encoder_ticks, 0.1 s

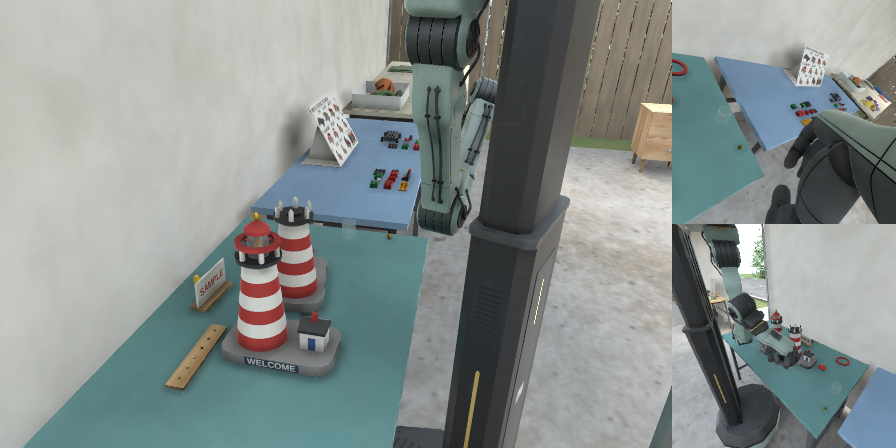R joints 87 10 129 29 -110 -32, 210 -418 324, 0 0 -100, 79 -61 0, 13, tips 22 34 129, 23 79 131, 8 53 89, -13 49 80. Torso joints 721. Base. Camera -345 963 810, 51 -75 -42, -82 -57 1
3034,2160,3518,2379,791,1687,13,22,34,129,23,79,131,8,53,89,-13,49,80,721,0,0,2048

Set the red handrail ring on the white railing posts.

3033,2160,3518,2379,792,1687,13,22,33,129,23,79,130,8,53,89,-13,49,79,721,0,0,2049
